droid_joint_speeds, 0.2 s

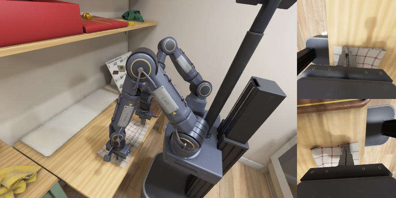R joints -27 57 6 113 -49 30 -11, 347 10 786, 0 0 -100, -100 2 0, 2. L joints -9 42 -38 122 19 16 -128, 352 307 785, -1 0 -100, 100 -2 -1, 9. Torso joints 509. Base. Camera 124 631 1472, 26 -77 -58, -91 -39 11

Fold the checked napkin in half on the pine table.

[-0.03, 0.04, -0.01, 0.04, -0.09, -0.06, 0.12, 0.97, 0.08, 0.01, 0.06, 0.05, 0.02, -0.10, -0.05, 0.94, -0.004, 0.000, 0.000, 0.00]
